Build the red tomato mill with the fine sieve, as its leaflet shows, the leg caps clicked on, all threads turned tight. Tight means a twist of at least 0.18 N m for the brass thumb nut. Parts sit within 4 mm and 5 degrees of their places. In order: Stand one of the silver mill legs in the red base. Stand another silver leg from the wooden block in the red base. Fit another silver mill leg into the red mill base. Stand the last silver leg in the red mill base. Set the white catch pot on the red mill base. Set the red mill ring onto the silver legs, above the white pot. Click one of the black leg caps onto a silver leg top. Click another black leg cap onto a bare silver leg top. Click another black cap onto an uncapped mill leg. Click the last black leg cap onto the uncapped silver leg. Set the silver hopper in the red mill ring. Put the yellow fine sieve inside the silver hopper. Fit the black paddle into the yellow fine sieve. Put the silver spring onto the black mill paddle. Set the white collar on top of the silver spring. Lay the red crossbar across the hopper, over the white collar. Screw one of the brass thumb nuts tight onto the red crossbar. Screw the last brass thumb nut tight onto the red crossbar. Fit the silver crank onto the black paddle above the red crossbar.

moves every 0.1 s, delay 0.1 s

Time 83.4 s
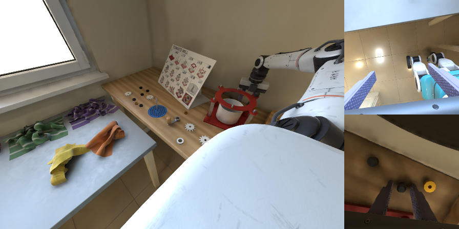C543 R611615391501600500587499451042e602523320 L419541214500600500571500571128e416489141 E454543

hold
R500500500500500500462
hold
hold
R500500500
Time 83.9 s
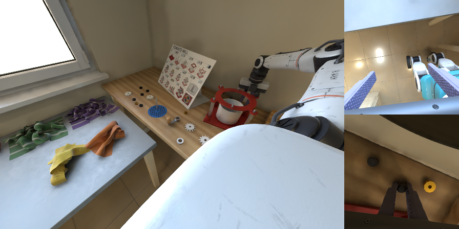C543 R611615391500600500587500451021e602523320 L419541214500600500571500571128e416489141 E454543

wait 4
R500488500500499500500
R500474500500497500500e500486495
R498461500500494500500e499480494
R495453500500491500500
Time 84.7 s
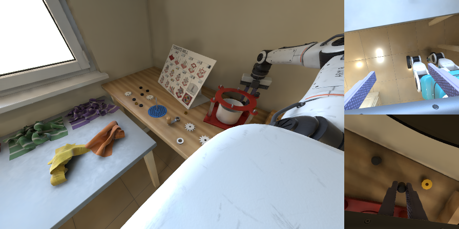C543 R610605391501600500589500455021e602518318 L419542214500600500571500571128e416489141 E454543

R487448501500488500500
R478447501500487500500
R468452502499487500500
R459459503499488501500e489485503
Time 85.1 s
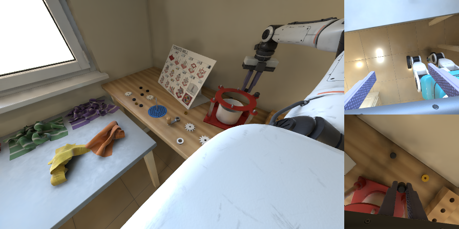C543 R601582392501600500596499473021e601510316 L419542214500600500571500571128e416489141 E454543

R452467503500488501500
R447473504500488501500
R450478504500490500500
R455484503500491501500
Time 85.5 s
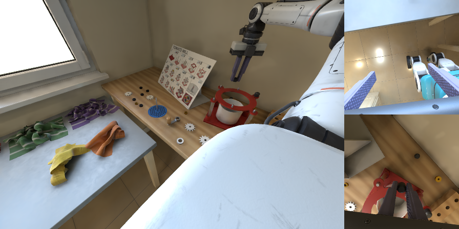C543 R579569393502600500600498490021e594504320 L419542214500600500571500571128e416489141 E454543

R467498503500493501500
R481511502500496501500
R491511501
hold
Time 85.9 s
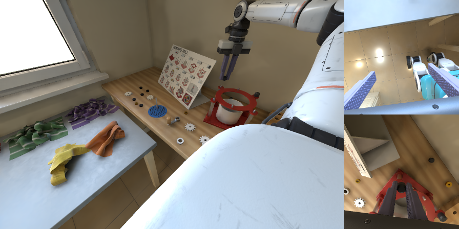C544 R569571394501600500600499497021e591504322 L419542214500600500571500571128e416489140 E454543

hold
R501500500
hold
hold
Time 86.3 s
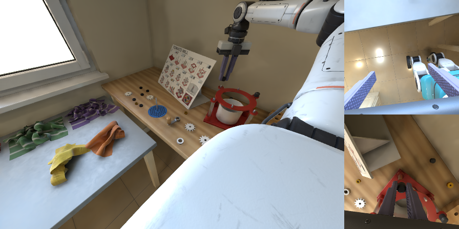C543 R569571394500600500600500497021e591504322 L419542214500600500571500571128e416489141 E454543

hold
R501500500
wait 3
R498507495e503499497
R496514491e506500495
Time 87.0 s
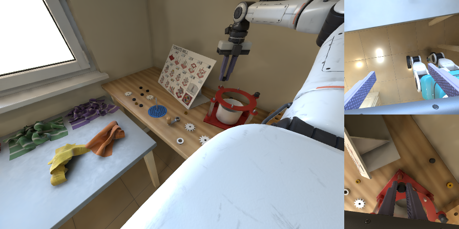C543 R569572393500600500600500497021e592504321 L419542214500600500571500571128e416489141 E454543

R497513493
R499510497
R500509499
R500509500
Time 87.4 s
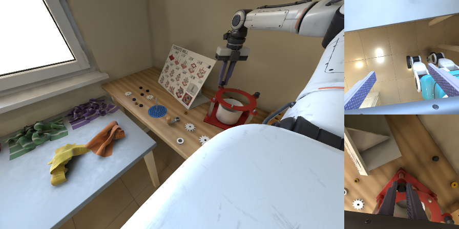C543 R569577391500600500600500497021e594505320 L419542214500600500571500571128e416489141 E454543

R500510500
R500510500
R500511500
R500514500
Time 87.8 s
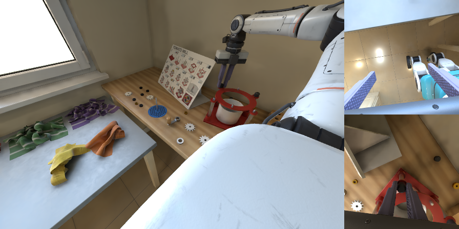C543 R568579392500600501600500497021e594507321 L419542214500600500571500571128e416489141 E454543

R501515500
hold
hold
R501508500499500500500
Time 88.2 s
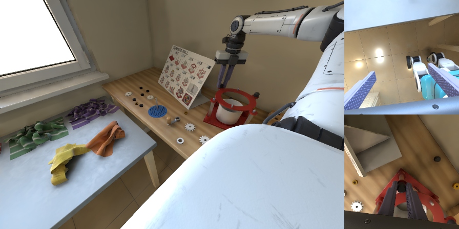C543 R568579392500600502600500497021e595507321 L419542214500600500571500571128e416489141 E454543

R500502500500500500521
R500500500
hold
hold
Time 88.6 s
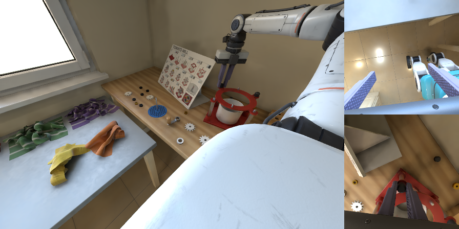C543 R568579391500600501600500497027e595506320 L419541214500600500571500571128e416489141 E454543

hold
hold
R500498500
R501486500500501500500
R504472498501502500500
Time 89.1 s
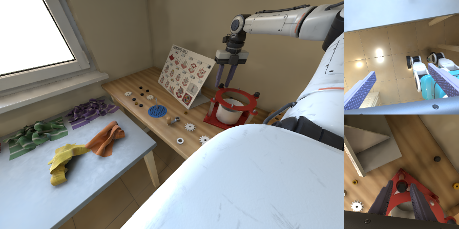C543 R568578391500600501600500497042e595506320 L419541214500600500571500571128e416489141 E454543

R515467491502505500500e506483483
R529469482502508500500e513482473
R540475476502509500500e519486466
R546481474502509499500e520490464
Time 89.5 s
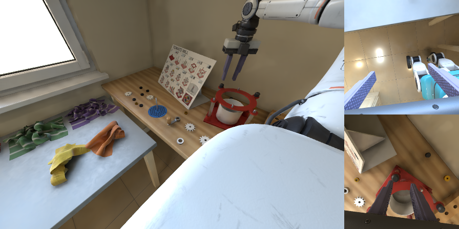C543 R577565386501600505599500488042e600499309 L419542214500600500571500571128e416489141 E454543

R549480481502510499500e514491470
R548477493502512499500
R535476519502513499500
R519478541502512498500
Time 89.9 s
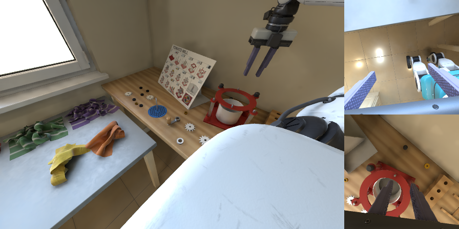C543 R598555381502600509596501471042e602497303 L419542214500600500571500571128e416489141 E454543

R507489545502509498500
R501498539502507498500
R499500535502506499500e473511535
R498511534502508499500e475518533
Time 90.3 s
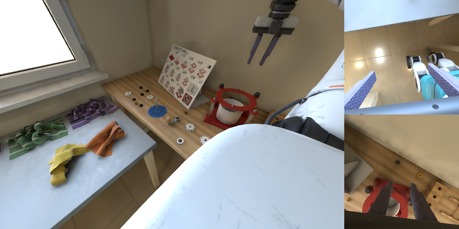C543 R601550398505599510591500459042e590500320 L419542214500600500571500571128e416489141 E454543

R498533533503511498500e484522526
R500549527503512498500
R501555515503510499500
R501558506503509499500
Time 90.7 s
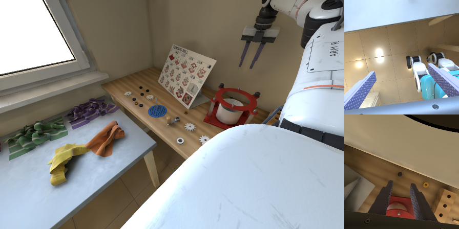C544 R601565410509599512583499445042e588509327 L419541214500600500571500571128e416489140 E454543

R500559502503509499500
R500557501503508499500e514518496
R500551501502507499500e506515501
R500542500501506499500
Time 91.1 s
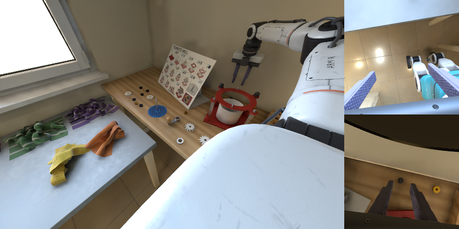C543 R601591411513598514576500434042e593518326 L419541214500600500571500571128e416489141 E454543

R500534500501504499500
R500522500501503500500
R500509500
hold
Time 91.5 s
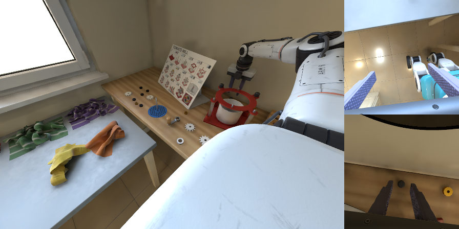C543 R601603411514598514571500430042e594522327 L419542214500600500571500571128e416489141 E454543

hold
R500500500
hold
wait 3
R499510499
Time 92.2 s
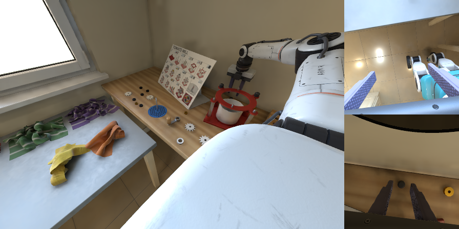C543 R601603411514598515571500430042e594522327 L419542214500600500571500571128e416489141 E454543

R499519499500500499500
R500522500
R501518501
R501514500
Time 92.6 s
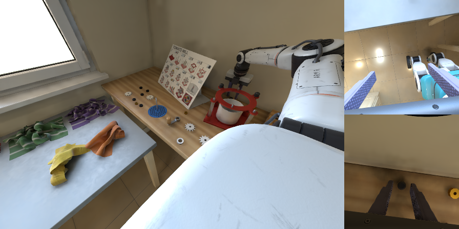C543 R601612410515598514571499430042e594527328 L419542214500600500571500571128e416489141 E454543

R500509500
R500505500
hold
hold
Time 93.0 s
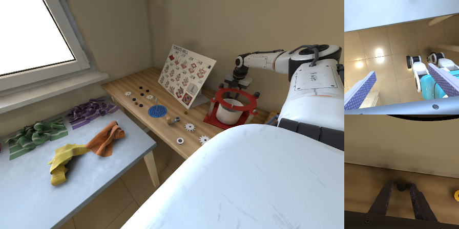C543 R602614410515598515571500430042e594529328 L419542214500600500571500571128e416489141 E454543

R500500500500500500460
R500500500500500500460
R500500500500500500460
R500500500500500500471
hold
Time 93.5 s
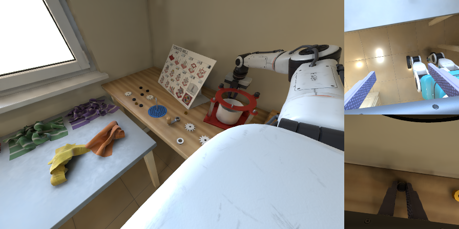C543 R602614411515598515571500430021e594529328 L419542214500600500571500571128e416489141 E454543

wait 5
R499487500
R499473500
R500459500e498475496
R499450499e496471496
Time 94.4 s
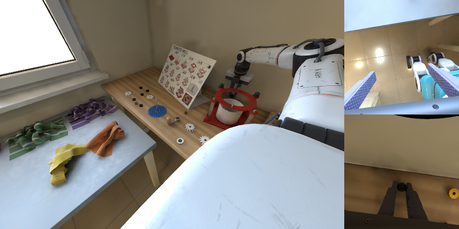C543 R601604411515598515571500430021e594522327 L419542214500600500571500571128e416489141 E454543

R495444495500501500500
R490443489
R481448481
R471457472499501500500e502464477
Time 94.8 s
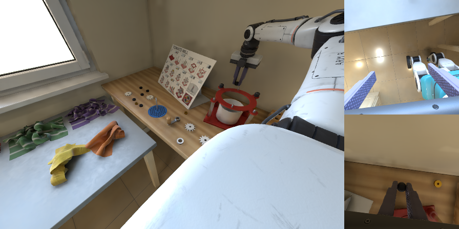C543 R596579406515598515571500429021e594508321 L419542214500600500571500571128e416489141 E454543

R464470464e503466474
R459481459e504471473
R456488457499501501500e502475475
R456491456e499478478
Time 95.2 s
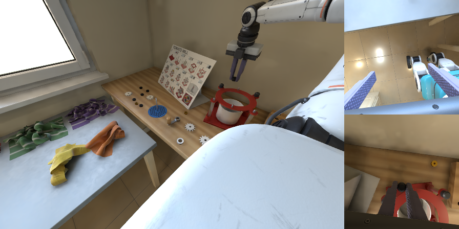C543 R579569389516597515570500428021e595494309 L419542214500600500571500571128e416489141 E454543

R455493456e497481480
R455493457
R458494460499501501500e499492490
R463498465e502500497
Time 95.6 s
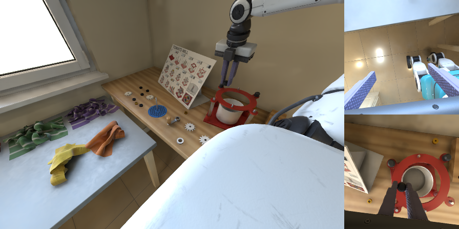C543 R560565370516598515569500427021e595486302 L419541214500600500571500571128e416489141 E454543

R473508476e501503503
R484517487
R492514495
hold
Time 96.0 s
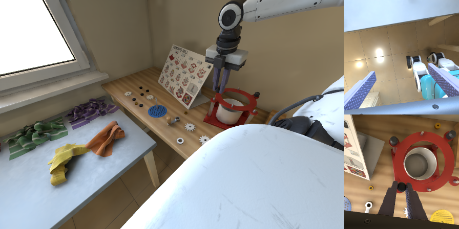C543 R553570363516598514569499427021e595487302 L419541214500600500571500571128e416489141 E454543

hold
R500500500
R499501499
R496507497
R493513494
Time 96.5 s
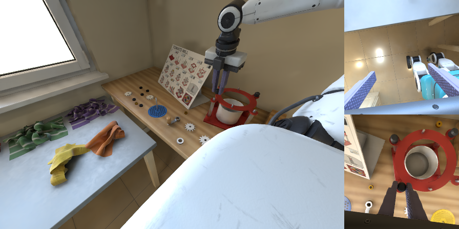C543 R552571363515598514569500427021e595488303 L419541214500600500571500571128e416489141 E454543

R495513496
R498510498
R500509499
R500509500
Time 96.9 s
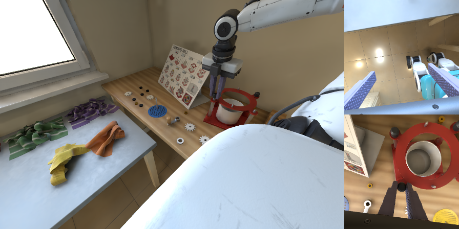C543 R550576361515598514569500427021e594489305 L419541214500600500571500571128e416489141 E454543

R500510500
R500510500
R500511500
R500514500
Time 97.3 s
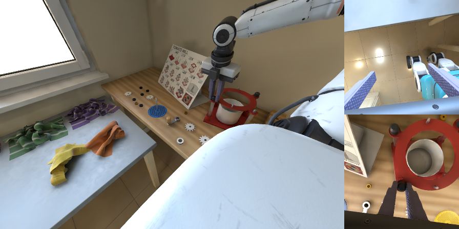C543 R550579362516598515569500427021e594489306 L419542214500600500571500571128e416489141 E454543

R500515500
R501515499
hold
hold
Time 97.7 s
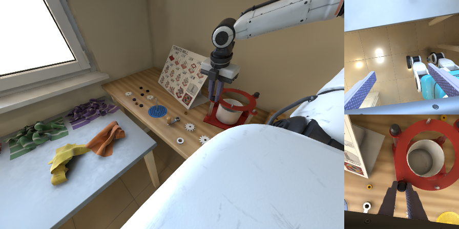C543 R550579362516597516569501427021e594489307 L419542214500600500571500571128e416489141 E454543

R501507499499500500500
R500502500500500500521
R500501500
R500500500
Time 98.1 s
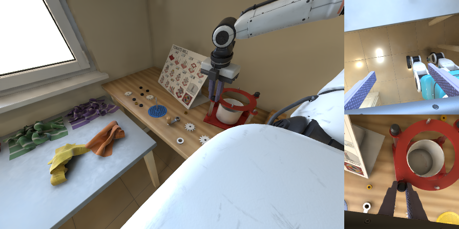C543 R550579362516597516569501427021e594489305 L419541214500600500571500571128e416489141 E454543

R500500500500500500500
hold
R500500500
R500498500
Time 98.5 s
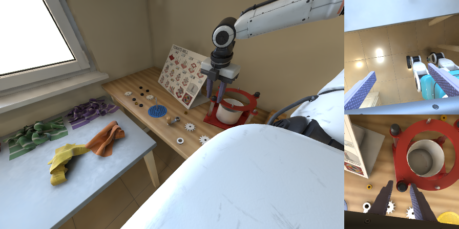C543 R550579362516597516569501427042e594489305 L419541214500600500571500571128e416489141 E454543

R499487500499498500500
R497477498499495501500
R487479488496488503500
R476489478493481505500
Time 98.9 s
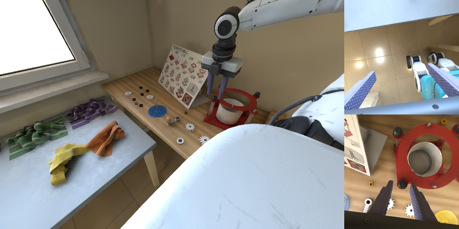C543 R547571359513598515575500434042e596489303 L419541214500600500571500571128e416489141 E454543

R468503471492479505500e504508505
R464513467493479504500e499507511
R466516467493481503500
R471515471493484503500
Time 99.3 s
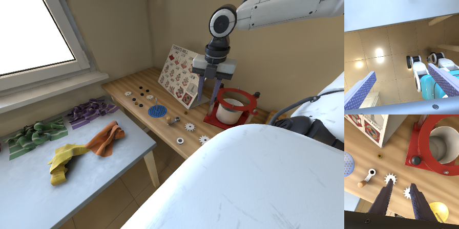C543 R533575346503600507592500461042e596492307 L419541214500600500571500571128e416489141 E454543

R476512477494488502500
R481509482496491502500
R490505490497495501500
R497501497
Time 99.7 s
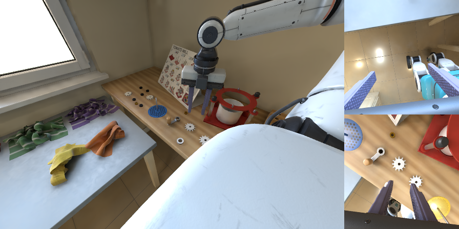C543 R525579338501600500597499475042e593494313 L419542214500600500571500571128e416489141 E454543

R500500500
hold
B499500500
B496500500
B491500500
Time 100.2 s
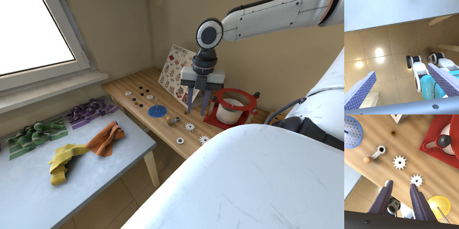C544 R524579338501600500597499475042e593495313 L419542214500600500571500571128e417489140 E454543

B485500500
B479500500
B472500499
B466500499
